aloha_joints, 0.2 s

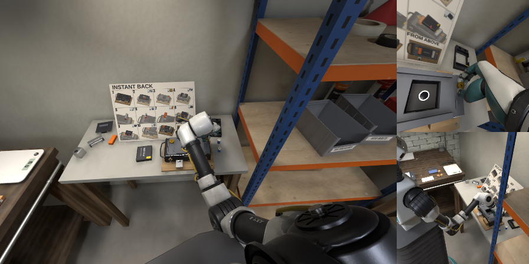R joints 22 0 89 -27 -85 45, 527 -303 940, 1 1 -100, 66 -75 0, 13, tips 14 32 124, 25 59 126, 6 60 125, -10 42 56, -22 42 51. Torso joints 433. Base. Head -26 46. Camera 66 -38 1537, 63 -30 -72, -44 -90 0
[0.384, -0.005, 1.561, -0.467, -1.486, 0.787, 0.13, 0.014, 0.032, 0.124, 0.025, 0.059, 0.126, 0.006, 0.060, 0.125, -0.010, 0.042, 0.056, -0.022, 0.042, 0.051, 0.433, 0.000, 0.000, 0.000, -0.450, 0.798]

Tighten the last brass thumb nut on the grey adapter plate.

[0.503, -0.065, 1.340, -0.689, -1.650, 1.236, 0.00, 0.017, 0.047, 0.119, 0.022, 0.049, 0.122, 0.006, 0.054, 0.122, -0.010, 0.042, 0.056, -0.022, 0.042, 0.051, 0.433, 0.000, 0.000, 0.000, -0.450, 0.798]
